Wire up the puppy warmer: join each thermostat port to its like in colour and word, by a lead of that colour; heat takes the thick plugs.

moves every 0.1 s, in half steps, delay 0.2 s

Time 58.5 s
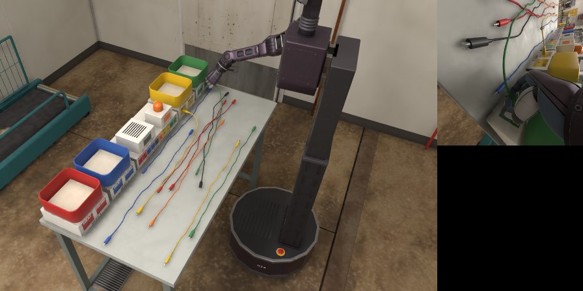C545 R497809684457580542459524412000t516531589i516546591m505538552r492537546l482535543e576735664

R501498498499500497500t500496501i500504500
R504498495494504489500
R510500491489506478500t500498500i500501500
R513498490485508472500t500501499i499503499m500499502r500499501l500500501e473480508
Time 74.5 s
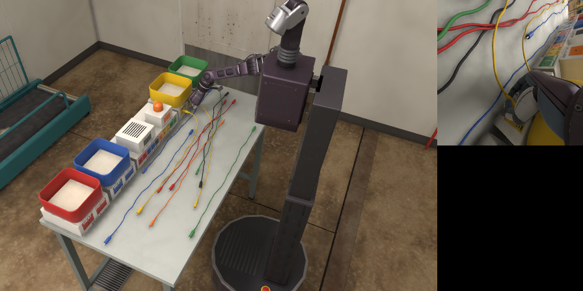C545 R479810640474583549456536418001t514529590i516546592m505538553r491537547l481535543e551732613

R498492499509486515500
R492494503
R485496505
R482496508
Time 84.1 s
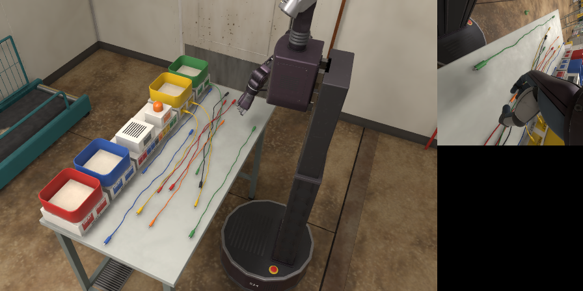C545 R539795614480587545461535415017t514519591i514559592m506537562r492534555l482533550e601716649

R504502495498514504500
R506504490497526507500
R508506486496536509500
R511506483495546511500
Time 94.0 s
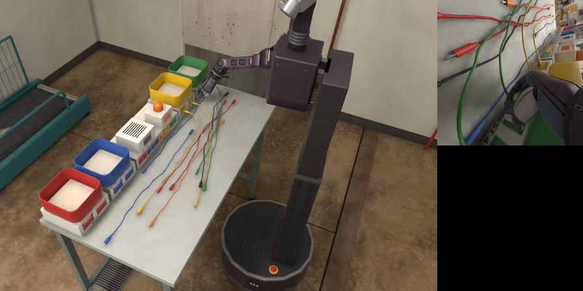C545 R491809663466585539459524412004t515527590i515548591m506538553r492536547l481535542e565737636

R493498501
hold
Rt500508497i502492495
Rt500510497i502491495
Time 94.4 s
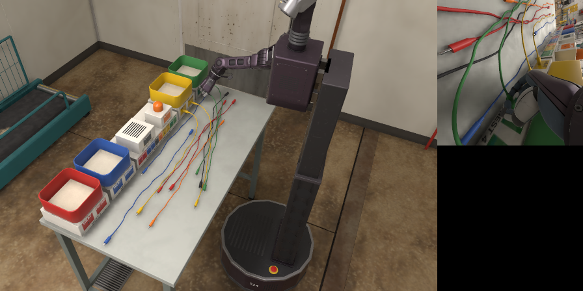C545 R490809664466585539459524412004t516527590i515548591m506538553r492536547l481535542e563737636

Rt500511495i502489493
Rt500513494i502488492
R500498500504498506500t501517491i502484489l500500501
R501498503508496516500t501519490i503483488
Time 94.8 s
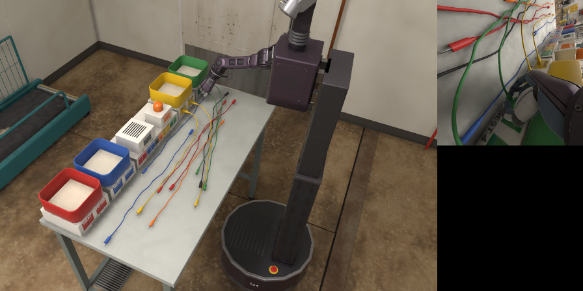C545 R490809664466585539459524412004t516527590i517547591m506538553r492536547l481535542e563737636

R499496508509496519500
R491496511
R482496512t502518490i504482486
R477496514
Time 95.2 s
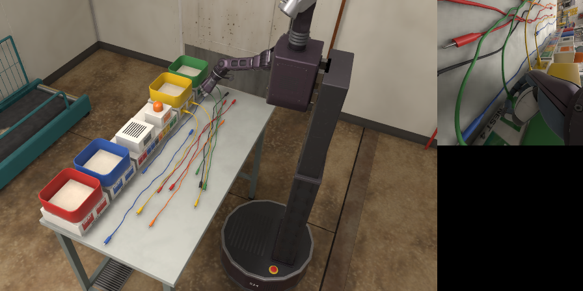C545 R490809665457580542459524412003t515528590i515548592m506538553r492536547l481535543e566739635

R478494512
R481494509t501516493i503483488
R482494506t502516493i503483489
R487494501
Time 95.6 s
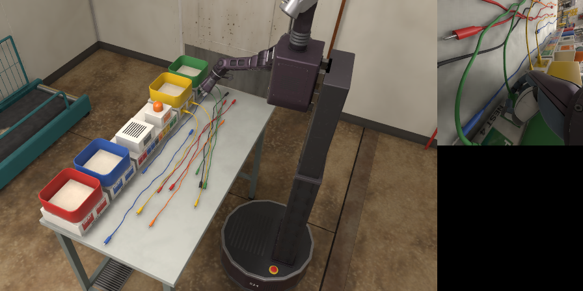C545 R489809666457580542459524412001t515530588i516548590m506538553r492536547l481535543e562738635

hold
R488494502
hold
hold
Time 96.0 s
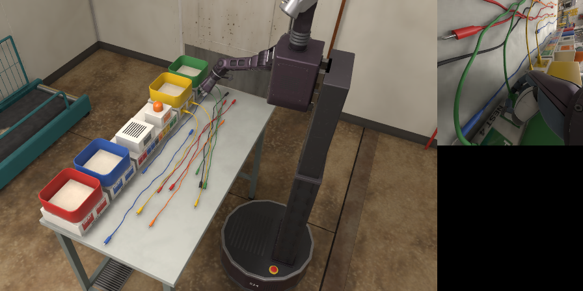C545 R489809666457580542459524412001t516530588i516548591m506538553r492536547l481535543e563738635

R494496498t501512495i502486492
R500496496t500504499i501495498
R502496496t500499500i500501500
R501498498498500499500t500497499i499503499
R502498494494502489500t500496500i499503499
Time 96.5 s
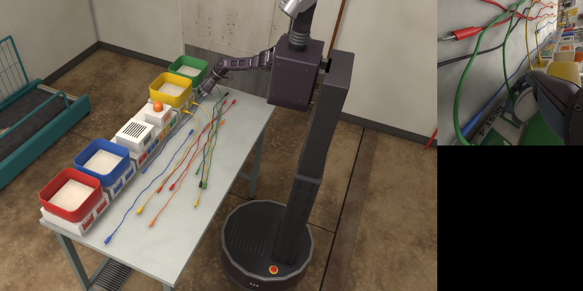C545 R489809665457580542459524412003t516528589i516548592m506538553r492536547l481535543e565739635

R506498492489506478500t500497501
R509496489488508471500t500499500i500501500
R513496490488508471500t500501500i500503500m500499503r500499502l500499502
R509496493492506482500t499500501i499503501m500499506r500499503l501498503
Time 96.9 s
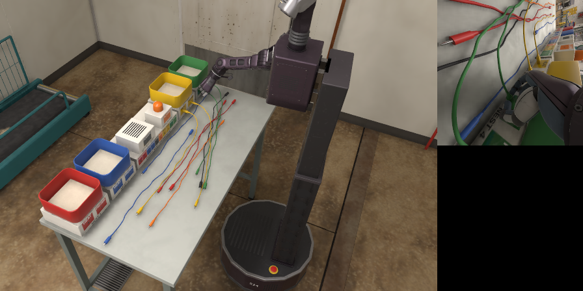C545 R490809665465585539459524412008t516524589i515552591m506538553r492536547l481535543e562737636

R504498495497502492500m500498506r500498506l501499505
Rm499500505r500500504
Ri500501500m499500504r500500502l500500503
Rt500499501r500500502
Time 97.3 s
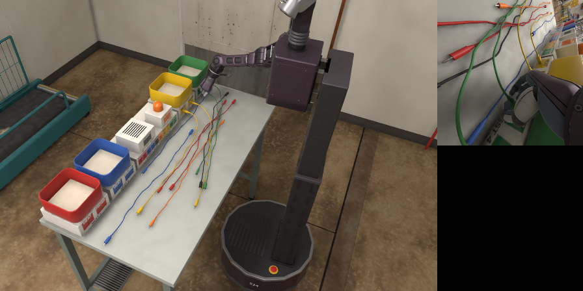C545 R492809664476590536459524412009t515525590i515554592m506536559r492534551l482533547e560735637

hold
Rr500500502l501500501
R500498496
Rr500500501
Rr500499501
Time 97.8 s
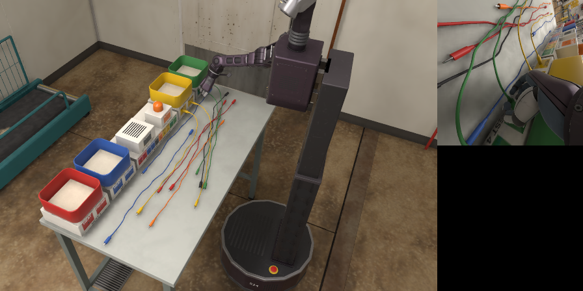C545 R492809664476590536459524412010t515524591i515555592m505536562r492534554l482533550e560735637

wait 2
R501500498t499505500i500495500
R499502497499500502500
Rt500504500i501495500
Rt500497500i501495500
